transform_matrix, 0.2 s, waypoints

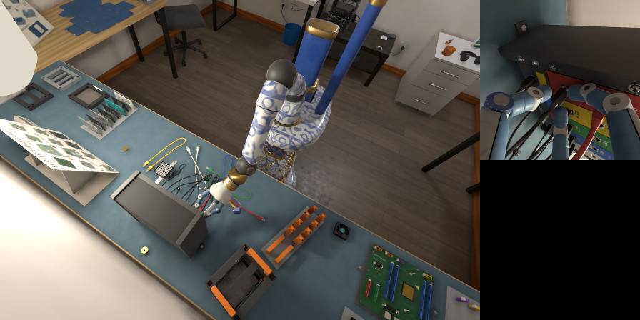R 719 -105 127, 77 -33 -54, 25 -62 74, 22, tips 0 -19 147, 16 9 146, -16 10 147. Base. Camera 915 93 953, -49 -18 -85, -45 89 7
matrix: 0.582 0.254 0.772 0.719 0.712 -0.617 -0.334 -0.105 0.392 0.745 -0.540 0.127; gripper: 0.022; thumb: 0.000 -0.019 0.147; index: 0.016 0.009 0.146; middle: -0.016 0.010 0.147
base: 0.000 0.000 0.000

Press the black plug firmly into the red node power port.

matrix: 0.582 0.254 0.773 0.721 0.713 -0.617 -0.334 -0.104 0.392 0.745 -0.540 0.127; gripper: 0.021; middle: -0.016 0.009 0.147
